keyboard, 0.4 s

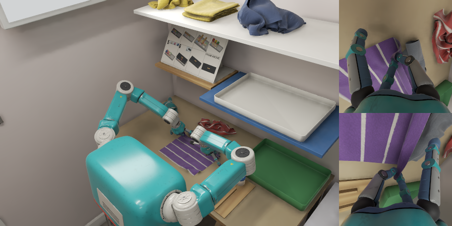R 147 1100 1093, 36 90 25, 88 -41 24, 0, tips 0 -4 124, 83 0 119, 0 8 128, -76 0 122. L -12 1104 1276, 28 90 33, 30 -41 86, 0, tips 0 8 126, 75 0 122, 0 0 125, -75 0 122. Base. Camera 1153, -5 59 80, 100 8 0

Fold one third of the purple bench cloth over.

R> a9 f8 s8 k2 e1 j2 L> a8 f8 s8 k2 q2 j2
